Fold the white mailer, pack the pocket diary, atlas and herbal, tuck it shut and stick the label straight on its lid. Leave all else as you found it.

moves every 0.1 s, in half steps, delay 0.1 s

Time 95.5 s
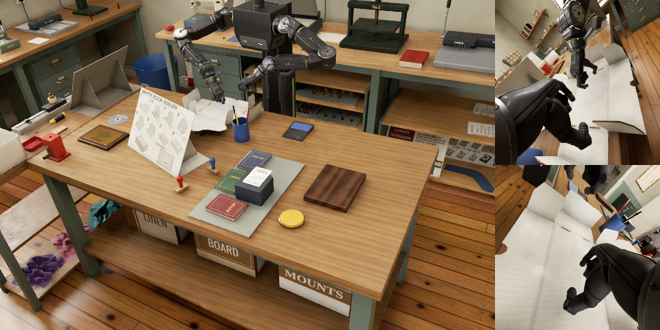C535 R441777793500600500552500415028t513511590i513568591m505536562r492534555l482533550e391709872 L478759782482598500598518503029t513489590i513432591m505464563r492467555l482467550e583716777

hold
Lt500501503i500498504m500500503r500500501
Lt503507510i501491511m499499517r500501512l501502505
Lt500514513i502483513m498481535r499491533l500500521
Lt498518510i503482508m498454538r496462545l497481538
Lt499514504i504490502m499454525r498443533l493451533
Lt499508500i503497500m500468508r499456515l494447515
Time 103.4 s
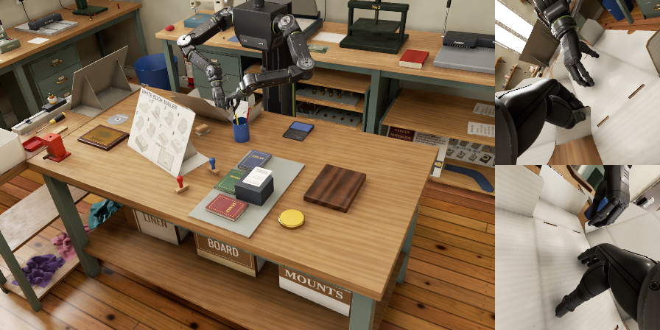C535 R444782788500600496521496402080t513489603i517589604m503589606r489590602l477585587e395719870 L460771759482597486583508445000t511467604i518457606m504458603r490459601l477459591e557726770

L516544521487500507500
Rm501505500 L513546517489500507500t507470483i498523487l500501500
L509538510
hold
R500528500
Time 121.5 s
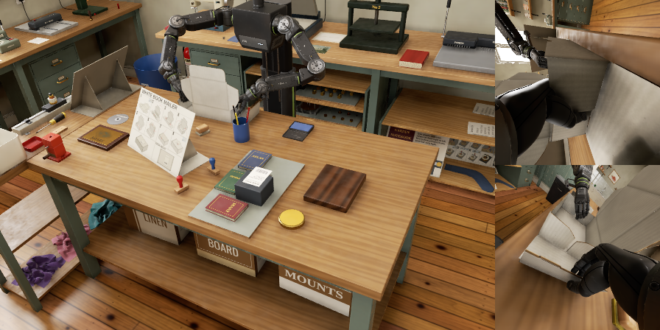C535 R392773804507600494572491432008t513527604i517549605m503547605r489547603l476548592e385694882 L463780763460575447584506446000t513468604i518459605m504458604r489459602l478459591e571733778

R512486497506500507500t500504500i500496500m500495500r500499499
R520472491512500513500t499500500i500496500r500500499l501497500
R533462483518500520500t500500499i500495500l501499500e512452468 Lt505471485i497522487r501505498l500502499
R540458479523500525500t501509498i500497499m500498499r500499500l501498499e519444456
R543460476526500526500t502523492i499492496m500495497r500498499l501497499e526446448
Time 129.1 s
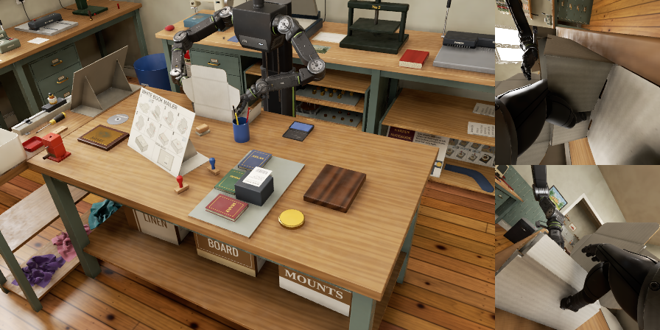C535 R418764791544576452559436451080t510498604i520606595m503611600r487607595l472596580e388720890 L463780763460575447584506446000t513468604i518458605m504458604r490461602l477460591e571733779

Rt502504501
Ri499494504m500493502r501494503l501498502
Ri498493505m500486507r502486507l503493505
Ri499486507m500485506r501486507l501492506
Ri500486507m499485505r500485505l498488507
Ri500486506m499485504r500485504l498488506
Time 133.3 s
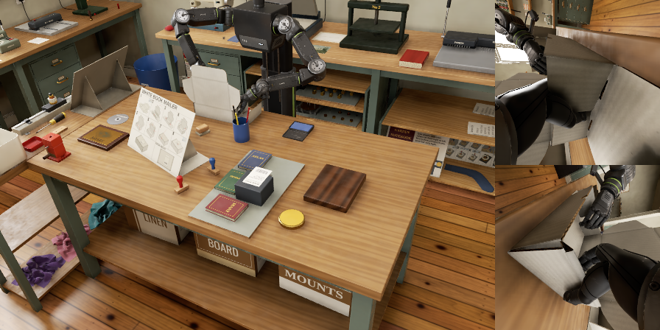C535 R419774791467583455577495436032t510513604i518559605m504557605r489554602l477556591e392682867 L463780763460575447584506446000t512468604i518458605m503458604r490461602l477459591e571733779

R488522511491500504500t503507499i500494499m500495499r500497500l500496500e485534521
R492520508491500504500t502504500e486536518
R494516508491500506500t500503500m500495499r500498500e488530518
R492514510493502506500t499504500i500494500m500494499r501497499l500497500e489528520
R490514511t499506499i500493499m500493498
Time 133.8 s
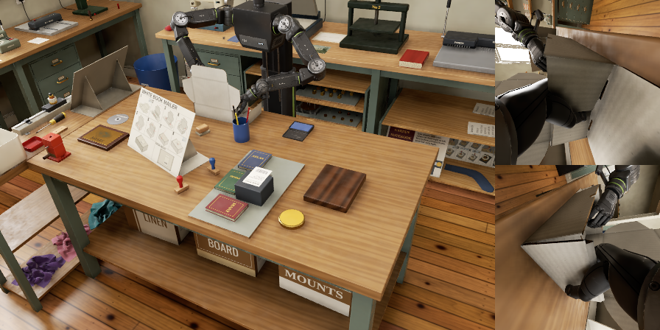C535 R417777792465580451577495437023t512519604i518555605m503555605r489553602l477552591e390687871 L463780763460575447584506446000t512468604i518458605m503458604r490461602l477459591e571732779

R491514513495502503500t500506499r501496499
R490514511495502505500t500505499i500494498m500493498e491524515
R492514508493502506500t501505499i500494498r500496499e493526512
R492514508e491528515
Rt501506499i499494499m501493498r500495498e496520509
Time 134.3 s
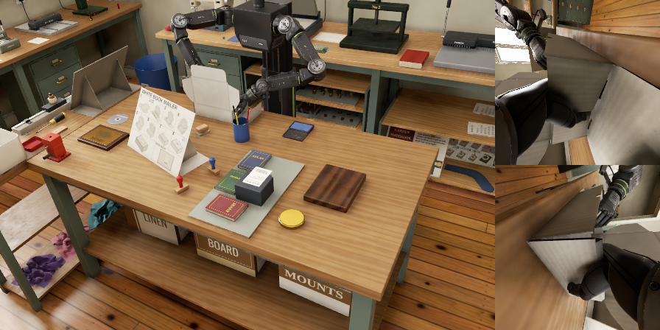C535 R417778793463577448577494436015t511524603i518552604m503552605r489552602l477550591e388690874 L463780763460575447584506446000t512468604i518458605m503458604r489460602l477459591e571732779

R493510506499502502500t501507498i499493498
hold
Rt501511497i500489497m500489497l501499500
Rt502512497r501495498 Li497524486m501502499
hold
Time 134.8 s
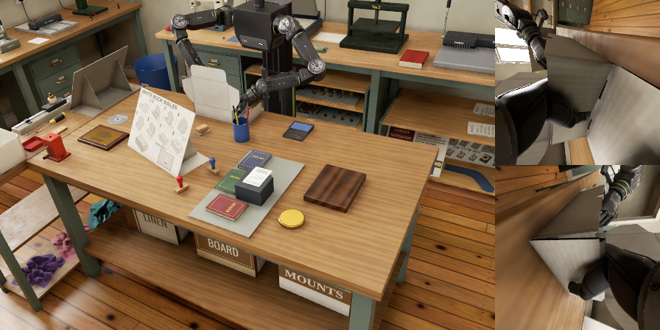C535 R417778793463577448577495437011t510526603i517550604m503550605r489551602l477550592e388691875 L463780763460575447584506446000t512468604i518458605m503458604r489460602l477459591e571733779

Rt502514496i500490497m501489496r501495498l500498500
hold
Rt502515495i499489496m501489495
Rt503516494l500497499
Rt503517494i499489495m501489495
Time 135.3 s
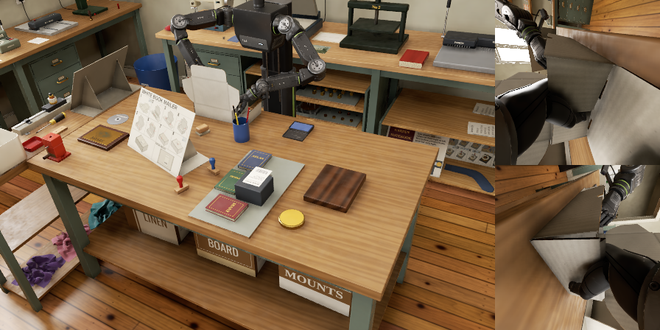C535 R417778793463577448577495437010t510526603i517548604m503549605r490550601l476549592e388691875 L463780763460575447584506446000t512468604i518458605m504458604r489460602l477459591e571733779

R495508505501498502500t503518493i500488495l501497499
R495510505502492506500t504522492i500486495m501487495e497514505
R495510505502486508500t504523491i500485494m501486494r500495498e496514509
R495512505504482509500t504524490i499484494m501486494e497512505
R497512505505478511500
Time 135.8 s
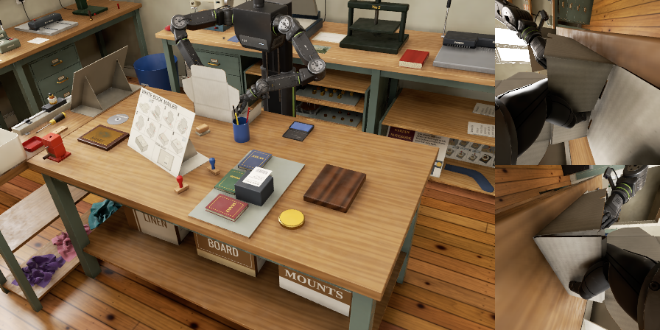C535 R416778793463576447581498441006t511527603i520545604m504546605r490548600l477547591e388692875 L463780763460575447584506446000t512468604i518458605m504458604r489460602l477459591e571733779

R497512505505476511500t504526489m500487494r500497499
R497514505504478509500
R497514505504482507500t504527488i497486493r500501501
hold
Rt505529486i497485493m503492496r500501501
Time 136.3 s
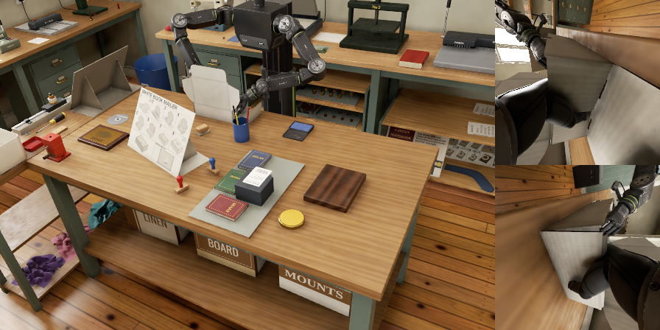C535 R417778793464576445587506451005t511526603i519545604m501544605r490546600l477546591e388689873 L463780763460575447584506446000t512468604i518458605m504458604r489460602l477459591e571732779

hold
hold
R497510503491502490500t504524490i498487494l500501501
R497508503485510483500t504521492i499489495m501493497
R497504505478522471500t503519494i500490496m501494497
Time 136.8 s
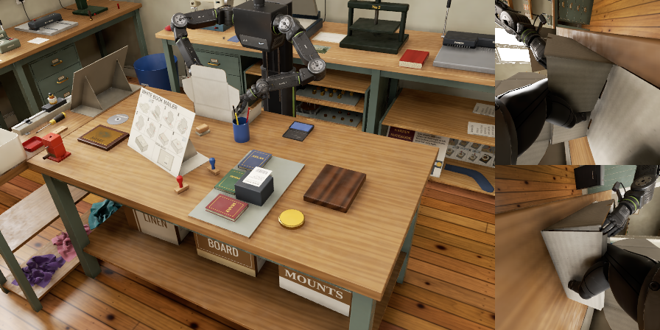C535 R416778793465576445586503449005t511527603i516545605m503545605r490546601l477547592e388691875 L463780763460575447584506446000t512468604i518458605m504458604r489460602l477459591e571732779

R497500505474528465500t503517494i501491496m501494497r500501501l500499500
R495498505472530466500t503516495i500492497m501494497
R495498505475526469500t504515495i499494497
R493502506r500498499
R493510506486510487500t505515495i499496498r500497499l499496499
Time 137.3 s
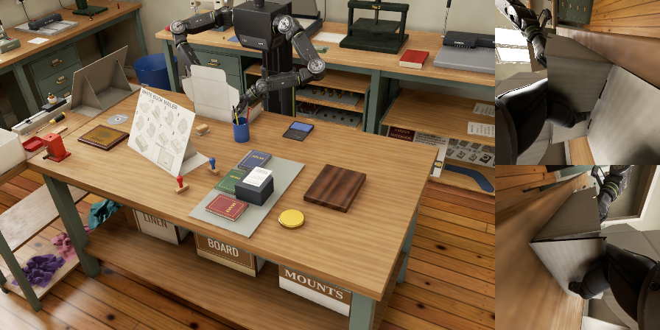C535 R416778793469575441574480436007t509525603i517543604m504546606r489549602l478551593e385705887 L463780763460575447584506446000t512468604i518458605m504458604r489460602l477459591e571732779

R493516506t506515496i500498499m500494497
R495522503
R495526503t505515496i500496498r500498499l499495499e505536511
R495532503 Lt505471485r501506497l501501500
R495538503t505514496
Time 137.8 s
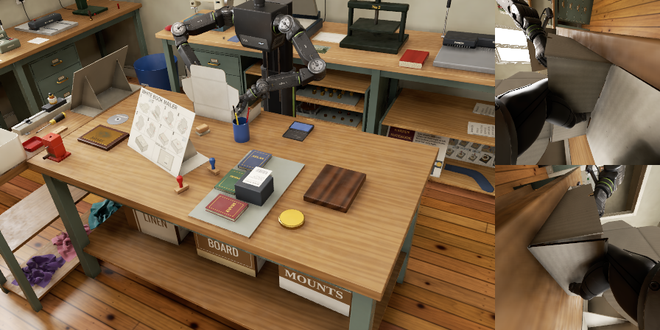C535 R416778793469575441572478434005t508525603i517542603m503545606r489549602l478552593e385706888 L463780763460575447584506446000t512469605i518459605m504458604r489460602l477458591e571732778

R495542503
hold
Li497523487r502507496
R494504500499500498500 L494502500
R494500500i500498499
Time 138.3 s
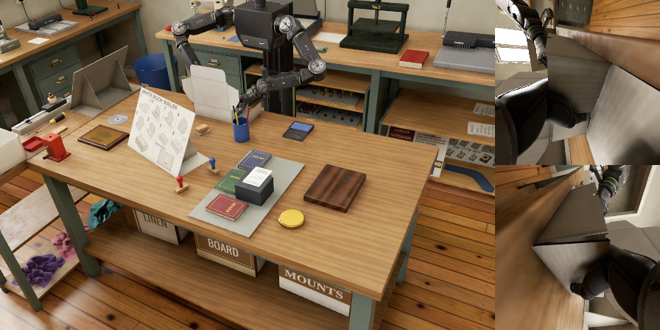C535 R416779794467576443573482434005t507526603i517542603m503545606r489550602l477551593e385704886 L463780763460575447584506446000t512469604i518459605m504458604r488460602l478458591e571733778

L493502498500500500500
hold
hold
R502502499497496503500
R502504499500490508500 L502502499
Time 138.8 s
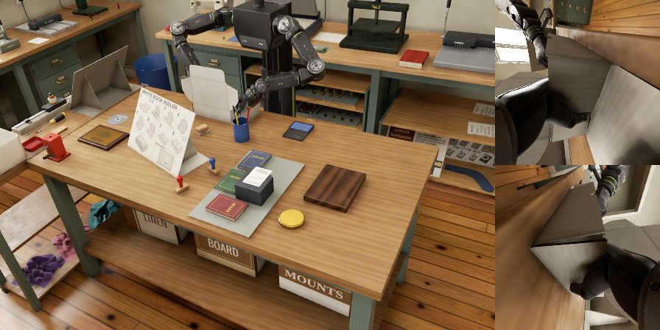C535 R415779793468576443572480434005t507525603i517542603m503545606r489549602l478551593e385704886 L462780763460575447584506446000t512469605i518459605m504458604r488460602l478459591e571733778

R504506499505482517500m500496498l498496499
R506508498508474523500
R506508498511470526500
R506510498511470526500
R506510498508472523500t504514496l500498500
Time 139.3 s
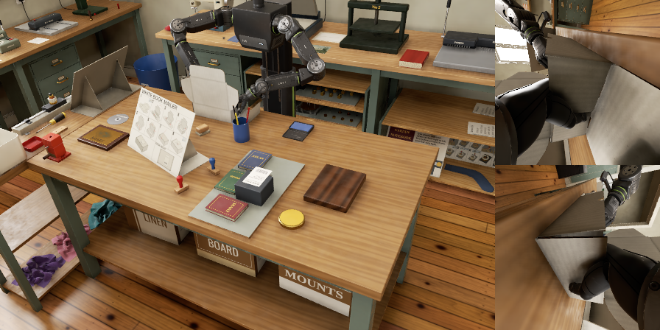C535 R415779793466575443583495444005t509524603i517542603m503543605r489548601l476547592e386697880 L462780763461575447584506446000t512469605i518459605m504458604r488460602l478459591e571732778

R506510498506478517500i500498500m500499499
R506510500503484512500t502515496
Rm500501500l500499500 Li497522487r503508496l499501500
R504510499i500499499m500498499l500499500
hold
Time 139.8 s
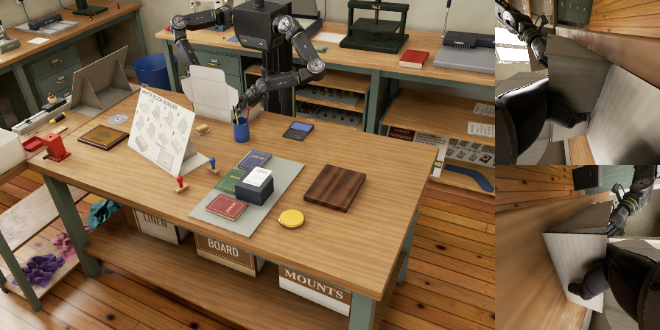C535 R416779793465575444588504452006t510523604i517542603m503543604r489548601l477546592e387692876 L463779763461575447584506446000t512469605i518459605m504458604r489460602l477459591e571733778

Rl500499500 Ll500502499
Rt501515496
Ri500499500l500499500 Lt503477490i498517491m500501499r502506497
Lt501492498i499506498m500501500r501502499l501500500
Rt500515496l500499500 Lt500501500i500499500m500499500r500499500l500499500
Lt500501500i500499500m500498500r500499500l499498500
Rl500499500 Lt500501500i500498500m500497500r500498500l499498500
Lt500501499i501494501m500497500r500497500l500497500
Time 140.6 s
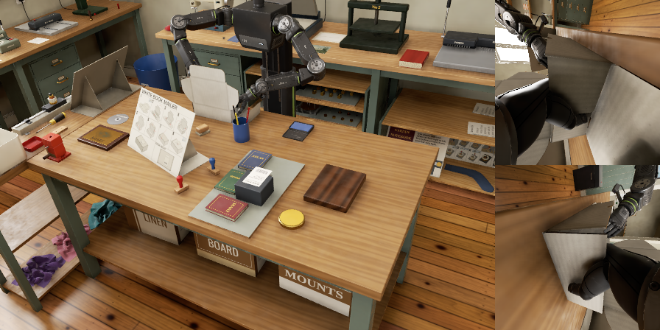C535 R416779793465575444588504452006t509523604i517542603m503541604r489548601l477544592e387692876 L463780763460575447584506446002t512472605i517459605m504456604r489459602l476458591e571733778

Rm501500500l500499500 Lt500504499i500491500m500494500r500493500l501495500
Rt500516495 Lt501509499i501481499m500488501r500485500l500486500
Lt501516499i500480499m500487501r500482500l499482501
Rt500515495m500498499l500499500 Lt500514500i500483500m500484501r501487500l499484501
Ri500497499 Lt500508500r500490500l500489500
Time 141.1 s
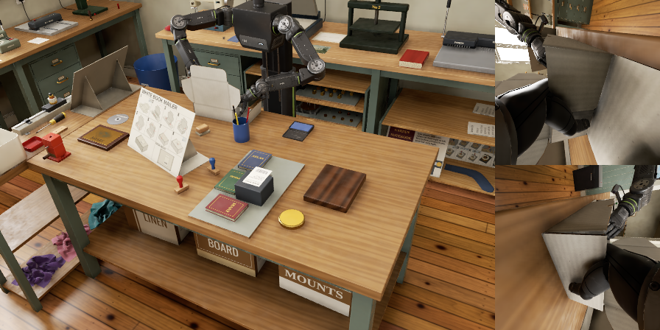C535 R416779793466575444588504452005t508525603i518543604m504543604r489548601l477543592e387692876 L463780763460575447584506446034t513486604i518438605m504441605r489441602l476440592e571733779

Rt500513496 Lr500493500l501493500
hold
Lr500498500
Rt499513496
Rl501500499
hold
L501498502
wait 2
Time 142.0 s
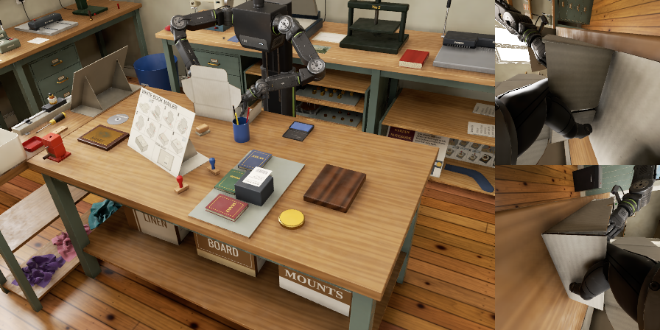C535 R416779793466575444588504453005t508525603i518543604m504543604r489548601l478543591e387692876 L463780763460575447584506446042t513489604i518435605m504435605r489434602l477433592e571733779

L498496501
L501492502
L501486504
L504474507
L506460509t500498500
L510436514
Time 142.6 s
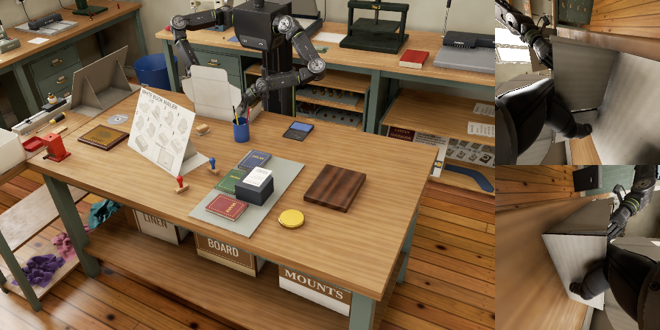C535 R416779793466575444588504453005t508525603i518543604m504543604r489548601l478543591e387692876 L463777764460575447584506446042t513489604i518435605m504435605r489434602l477433592e572731778

L514416515501500498500
L525406508507496494500
L540410494516490490500
L562434469528480482500
L581462446541472477500
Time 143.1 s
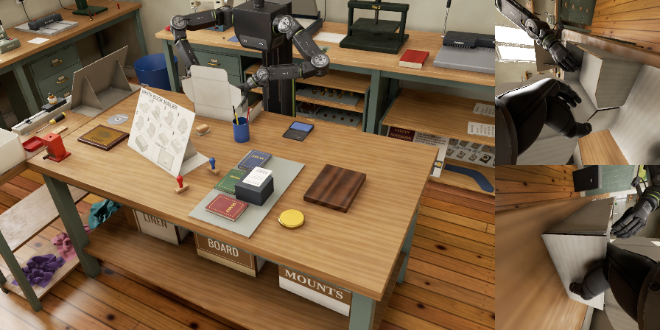C535 R416779793466575444588504453005t508525603i518543604m504543604r489548601l478543591e387692876 L468761764464579449586506449040t513487604i518435605m504435605r489434602l477433592e577722776

L586490434547470473500
L578512434547470473500
L555536448538476478500
L530558463527482485500
L510570477518488489500
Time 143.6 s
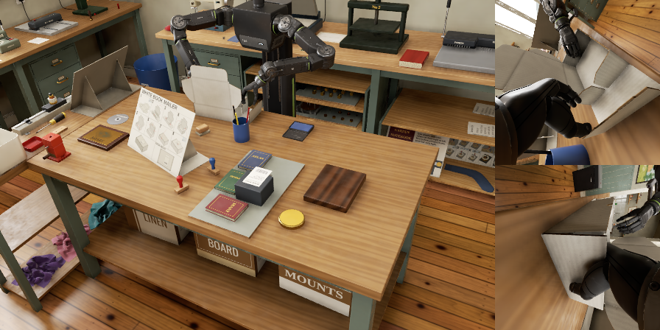C535 R416779793466575444588504453005t508525603i518543604m504543604r489548601l478543591e387693876 L483762753487594470594503467040t513487604i518435605m504435605r489434602l477433592e581715775

L500568485511492493500
L498550492
hold
hold
hold
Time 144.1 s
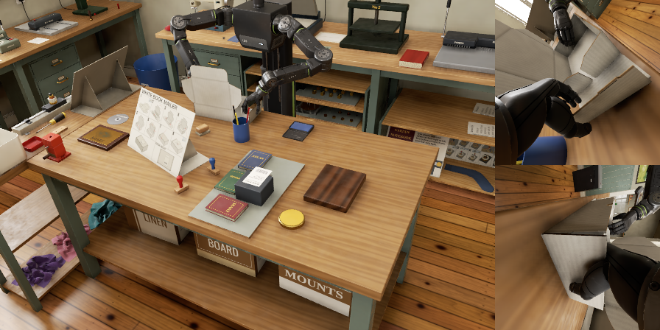C535 R416779793466575444588504453005t508525603i518543604m504543604r489548601l478543591e387692876 L483773751491597475596501471040t513487604i518435605m504435605r489434602l477433592e578719775

L501500502
hold
L503500503t500497500i500503500m500502500r500503500l500501500
L512498513500494500500t500495500i500505500m500505500r500505500l500503500
L523498523500488500500i500505500r500505500
L521498524t500496500i500505500m500505500r500505500l500503500
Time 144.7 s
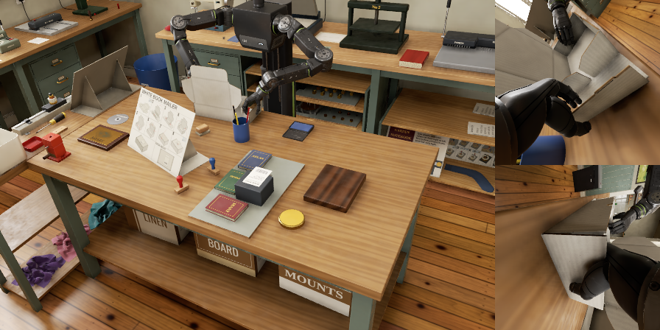C535 R416779793466575444588504453005t508525603i518543604m504543604r489548601l478543591e387692876 L485773752492597475596501474032t513483604i518439605m504438605r489438602l477435592e580718776

Rt499513496i499496498l501501500 Lt500497500i500505500m500505500r500505500l500503500
L504500509t500497500i500506500r500505500
Rl499501500 L501500504t500497500i500506500m500505500r500505500l500503500
Lt500497500i500506500m500505500r500505500l500503500
Lt500497500i500506500r500505500l500504500
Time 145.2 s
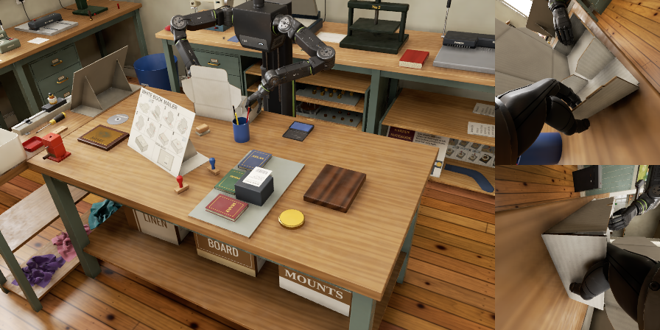C535 R416779793466575444588504453005t508525603i517543604m504543604r489548601l477544591e387693876 L487773754493597475597501476020t513479604i518447606m504445605r489446602l477439592e582717777

Lt500496500i500506500m500505500r500505500l500504500
Li500506500m500505500r500505500l500504500
Lt499496500i500506500m500505500r500505500l500505500
Lt499496500i500506499m500505500r500506500l500506500
Lt500496500m500505500r500506500l500506500
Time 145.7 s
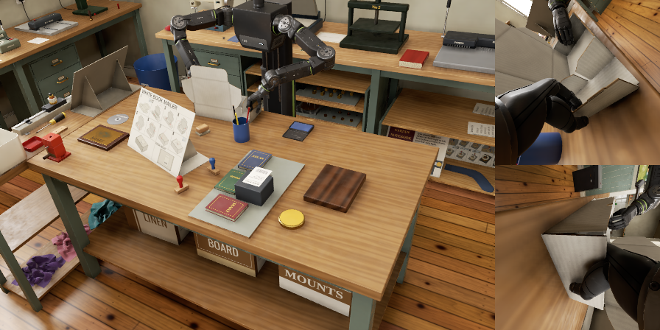C535 R416779793466575444588504453005t507525603i517543604m504543604r489548601l477544591e387693876 L487773754493597475597501476007t512474604i518456606m504453605r489453603l477446592e582717777

L499498502t500496500m500505500l500506500
L491486506499500498500t500499500m500502500r500502499l500507500
L482474511499500496500t501487496i499505498m500502498r501504498l500510499
L472464513497500490500t503475489i499512494m500504496r501505498
L465462517498500486500t505467482i498516491m500507495r501506498
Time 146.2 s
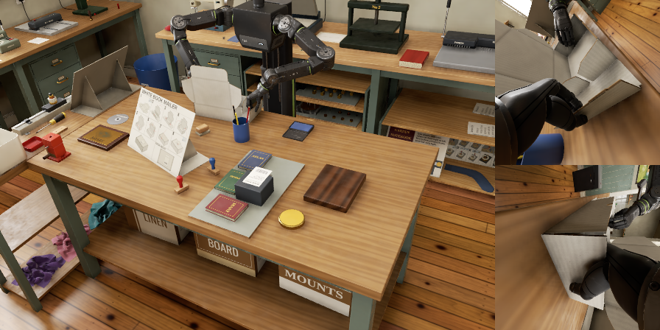C535 R416779793466575444588504453005t507525603i517543604m504543604r489548601l477544591e387693876 L485770755495597474597499476000t512472604i516461604m504458604r489456602l476456592e581717776

L460462521495498483500i500513493
L456464522495498481500t506466482m500504499
L454468522495498481500i499510495
L451470525497498482500r501506497
L451474525498498484500i499509496l500506498
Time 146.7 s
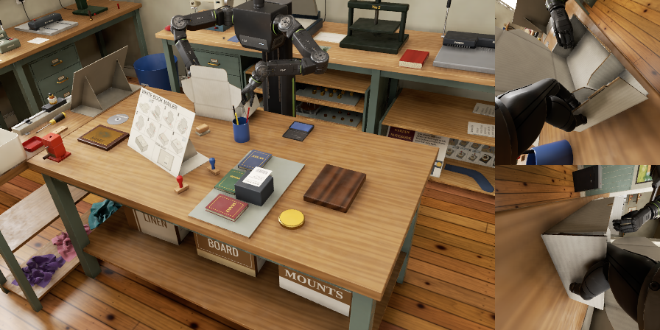C535 R416779793466575444588504453005t507525603i517543604m504543604r489548601l477544591e387693876 L478764759507596471596486476000t511473604i517464603m503460603r489457603l477454593e570720772

L453478525496498486500i499508496
L465484517
Lt508464481
Lt509464481l499508497
L493500504
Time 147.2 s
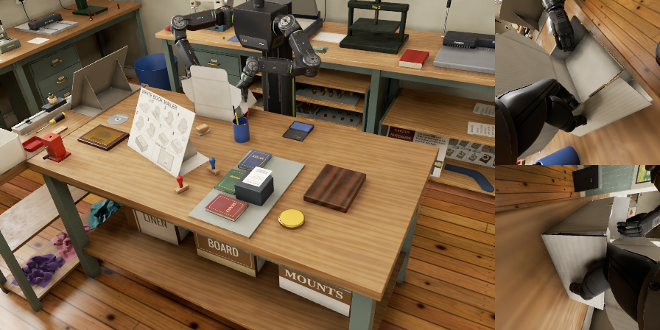C535 R416779793466575444588504453005t507525603i517543604m504543604r489548601l477544591e387693876 L473760761514594470595478476000t510474604i517465603m503460603r489457603l477453593e561722769

Li500507496m501502498r501505498l498508498
Lm501502499l498507498
L497504503t507471488i500505497m500501499r501504498l500504499
L511508495503498510500t502490497i500502499m499500500r500501499l500502499
L528514487505496517500t500501500i501500500r500499500l500500499
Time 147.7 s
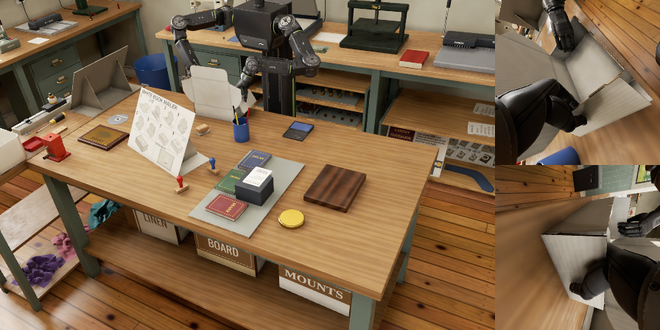C535 R416779793466575444588504453005t507525603i517543604m504543604r489548601l477544591e387693876 L473760761513594470595479476000t510474604i516464603m503460603r489456603l478451593e562722769

L544520478507498525500t500502500i501499500m500499500r500499500l499499500
L553524474508498529500t500501500i500498500m500498500r500498500l500498500
L552526476505498528500t500501500i500497500m500497500r500497500l498497500
L546526478504498524500t501504500i500492501m500492501r500493499l500495499
L529518486502500516500t502507500i501486502m500488501r500486500l501490499
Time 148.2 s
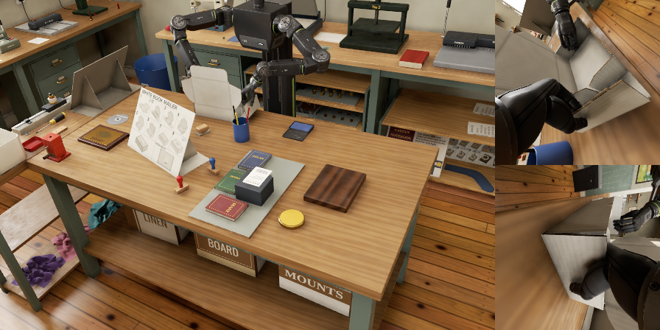C535 R416779793466575444588504453005t507525603i517543604m504543604r489548601l477544591e387693876 L481765757498597474597496477007t510478605i516461603m503456603r489453603l477448593e577718774

Lt502511499i501479502m500485501r501483500l499486499
L506504498501500504500t502512500i501477502m500484502l500487500
Lt501507500m500485501r501491499l499489499
Lt501502500r500494499
Li500497500
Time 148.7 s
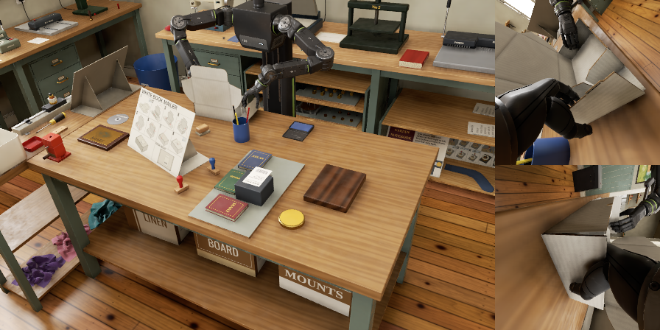C535 R416779793466575444588504453005t507525603i517543604m504543604r489548601l477544591e387693876 L483766756494597475597500477044t512490604i518434606m503434605r490434602l477431592e580717776

Lr500498500
hold
L498500501
hold
L498502501
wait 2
Lt500502500i500489499m500486500r500487500l502497500
Li500487499r500486499l500487496
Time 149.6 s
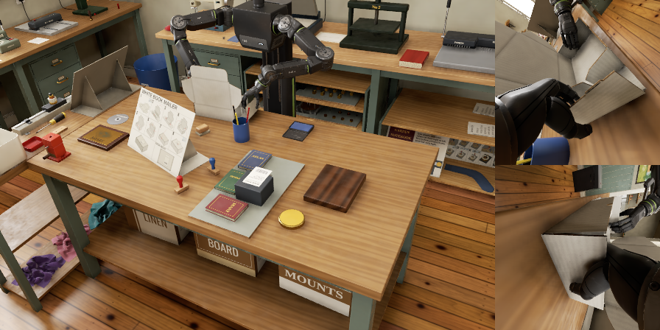C535 R416779793466575444588504453005t507525603i517543604m504543604r489548601l477544591e387693876 L483767756494597475597500477045t513489604i518433606m503432605r490432602l477430591e580717776

Li501485498m501485500r499485499l499488496
Li501485497m501485498r499486497l498488495
Li501486496m500485497r499486496l497489494
Li501486495m500485496r499487496l497489494
Li501489495m500489497r499491497l497492495
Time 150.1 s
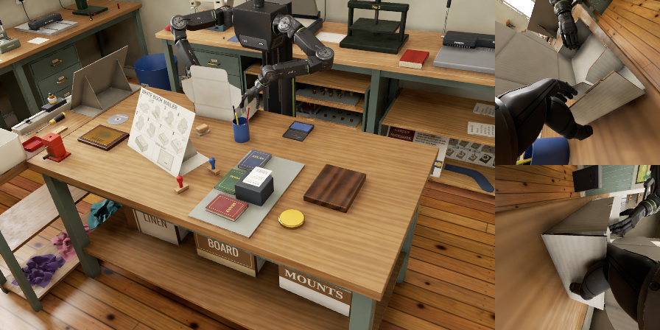C535 R416779793466575444588504453005t507525603i517543604m504543604r489548601l477544591e387693876 L483767756494597475597500477071t513491604i519409602m504407603r488407599l475412585e580717776

Li501492497m500492498r500494498l498494496
Lm500495499r500495499
Li500497499m500495499r500496499
Li500496498m500496499r500496499
Li500496498m500496499r500496499
Lm500496499r500496498
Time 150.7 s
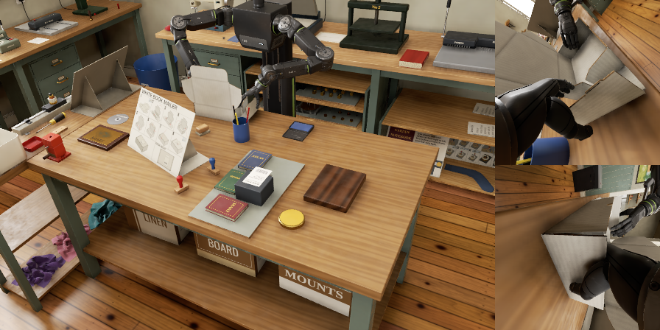C535 R416779793466575444588504453005t507525603i517543604m504543604r489548601l477544591e387693876 L483767756494597475597500477081t513491604i520395596m504392600r488394595l472404580e580717776

Li500498498m500496499
L501498502501500502500i500499499
L502498501506504509500m500499500
L504500501513506517500
L511500501524510529500
L514502498531514539500
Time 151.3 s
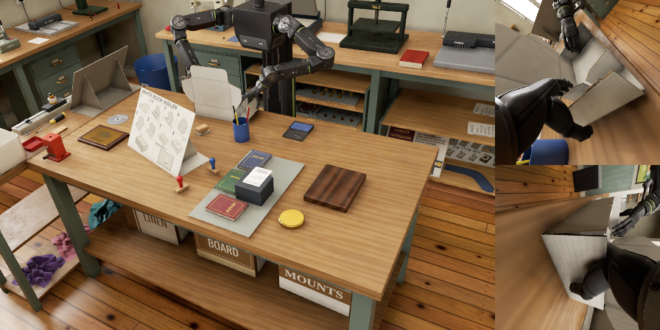C535 R416779793466575444588504453005t507525603i517543604m504543604r489548601l477544591e387693876 L484767756486597481596509474081t513491604i520394595m503389599r488393594l472404580e582716777

L517502495537516548500
L517504494539516554500
L513514495539514556500
L507530496536512552500
L497546503530510544500
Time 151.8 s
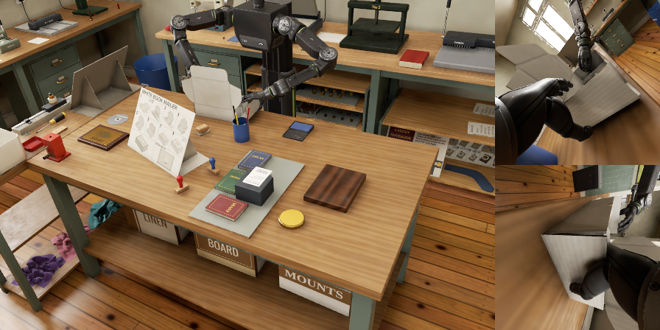C535 R416779793466575444588504453005t507525603i517543604m504543604r489548601l477544591e387693876 L486769756454588509584546471081t513491604i520394595m503389599r488393594l472404580e585723781

L486554508524510535500e459578519
L473542515
L462518520507504513500
L459488523503504505500l500499499
L459464523503504505500l499497497
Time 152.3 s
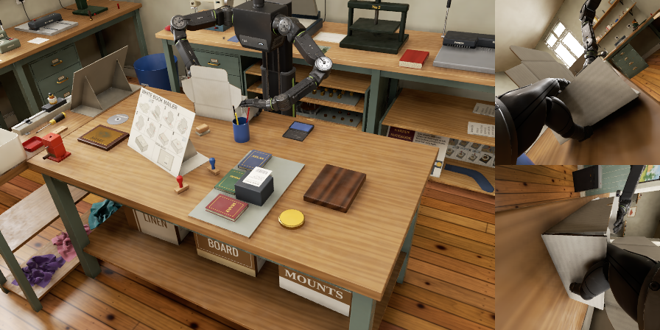C535 R416779793466575444588504453005t507525603i517543604m504543604r489548601l477544591e387693876 L481775759441578521574562474081t512495604i520394595m503389599r488393594l472403579e579733784

L457454524503506503500t504498500l499496496
L453452527501506504500t504498500
L449456528501506504500l498497496
L444462531501506504500l498499498
L442472532501506502500t500495500l499499499
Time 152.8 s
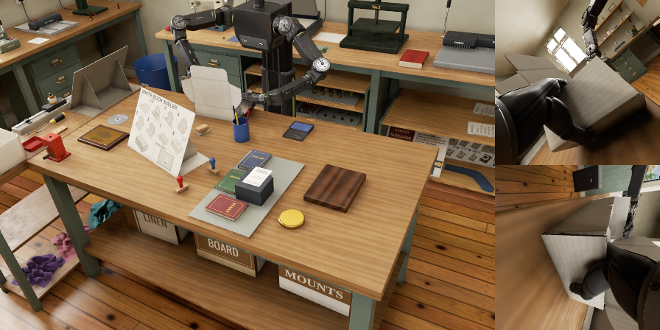C535 R416779793466575444588504453005t507525603i517543604m504543604r489548601l477544591e387693876 L472766764440577524571564471081t515499603i520394595m503389599r488393594l471400576e575733781

L444480531t500496501
L459490523500504500500
hold
Lt502498500
Lt502498500
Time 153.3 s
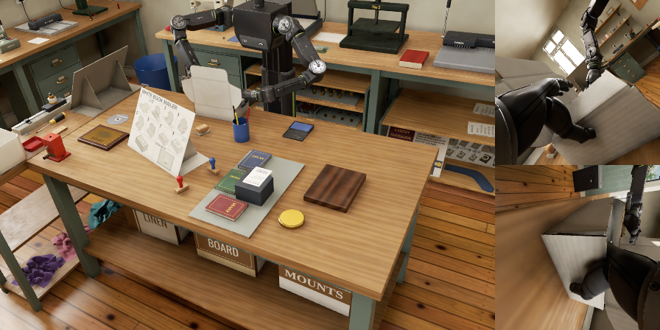C535 R416779793466575444588504453005t507525603i517543604m504543604r489548601l477544591e387693876 L465764768441577525570564469081t515497604i520394595m503389599r488393594l470398574e571735780

hold
Lt502498501
Li499505504m500507503r500507504l499500499
Lt503498501i499507505m500515507r501514507l504508507
Lt504498501i499514507m499515506r501514507l504507507
Li500514507m499515505r500515505l502510508
Lt504498500i500514505m499515503r500515504l498512508
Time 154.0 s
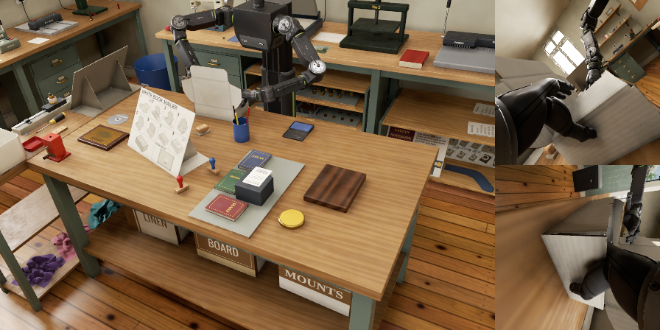C535 R416779793466575444588504453005t507525603i517543604m504543604r489548601l477544591e387693876 L465764768441577525570564469081t517498605i519404601m503403606r489406601l474406582e571735780

Lt506498500i500515504m500515502r500515503l498512507
Lt509498500i499515503m500515501r500515502l500512506
Rt499512496m500496498 Lt504498500i499515502m501515500r501515501l502511504
Lt495497501i499515501m501515499r501512500l502509503
Lt492497500i500511500m501513498r501509499l502507502
